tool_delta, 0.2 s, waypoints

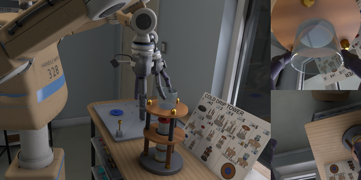R 25 277 678, 0 100 0, -10 0 100, 126, tips 0 -74 146, 0 74 147. L 147 347 989, 39 91 -16, 39 0 92, 74, tips 0 47 146, 0 -44 147. Base. Camera 687, 2 33 95, 100 -5 0

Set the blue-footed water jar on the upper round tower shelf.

Ri500500500 L502500504500500500486t500468494i500544487
